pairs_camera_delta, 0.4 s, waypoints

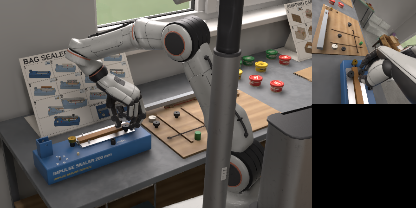R -106 64 1557, -2 89 46, 100 5 -4, 25, tips 21 43 177, 34 90 179, 9 90 178, -14 57 93, -31 55 85. Base. Camera 887, 1 -88 -47

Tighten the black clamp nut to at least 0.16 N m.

position x=+1 y=+0 z=-3 rotation rx=+0.9 ry=-43.1 rz=-23.2 grip=-1 thumb thumb_x=+0 thumb_y=+0 thumb_z=+0 index index_x=+0 index_y=+0 index_z=+0 little little_x=+0 little_y=+1 little_z=+0 | base forward=+0 left=+1 turn_left=+0.0
